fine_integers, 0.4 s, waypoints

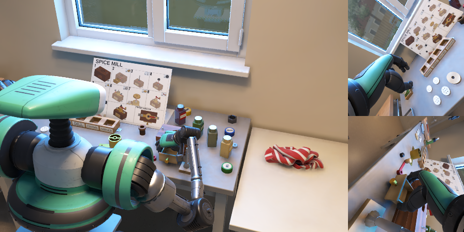R 509 -163 44, 46 2 -89, -1 100 1, 66, tips 15 5 124, 24 86 126, 6 86 126, -10 43 56, -22 42 51. L 434 417 249, 40 19 -89, -89 30 -34, 36, tips 15 -22 124, 24 -72 126, 6 -72 125, -10 -40 66, -21 -39 60. Base. Camera -642 -555 1064, 78 26 -57, 31 -95 0
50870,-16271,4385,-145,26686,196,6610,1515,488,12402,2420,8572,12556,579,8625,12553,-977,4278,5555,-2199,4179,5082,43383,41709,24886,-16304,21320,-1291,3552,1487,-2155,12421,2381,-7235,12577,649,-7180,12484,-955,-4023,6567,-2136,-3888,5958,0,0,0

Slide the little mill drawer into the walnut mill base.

51883,-16152,4385,-7,26607,247,5139,1655,3577,12007,2256,6876,12353,622,7203,12332,-995,4215,5612,-2165,4179,5085,43302,41774,24869,-16296,21329,-1421,3550,1506,-2207,12421,2380,-7183,12577,647,-7184,12481,-959,-4118,6553,-2100,-3937,5924,-18,3,1
